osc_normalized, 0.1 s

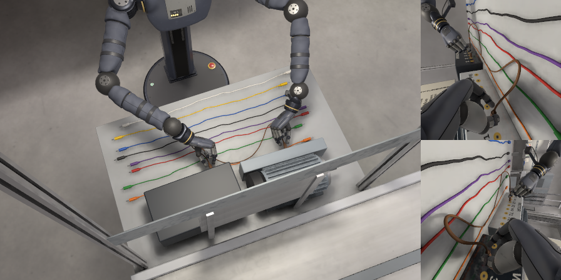R 735 -94 54, 77 -2 -64, -2 100 -5, 6, tips 15 31 125, 16 62 126, 7 42 71, -10 41 62, -21 39 57. L 751 223 52, 77 0 -64, 4 100 5, 6, tips 14 -32 125, 16 -62 126, 7 -43 69, -10 -41 61, -22 -40 56. Base. Camera 1278 -254 1688, -36 11 -93, 33 94 -2

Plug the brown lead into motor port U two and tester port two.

[0.000, 0.000, 0.000, 0.000, 0.000, 0.000, 0.88, 0.000, 0.000, 0.000, 0.000, 0.000, 0.000, 0.000, 0.000, 0.000, 0.000, 0.000, 0.000, 0.000, 0.000, 0.000, 0.000, 0.000, 0.000, 0.000, 0.000, 0.000, 0.89, 0.000, 0.000, 0.000, 0.000, 0.000, 0.000, 0.000, 0.000, 0.000, 0.001, -0.001, 0.009, 0.000, 0.000, 0.000, 0.000, 0.000, 0.000]
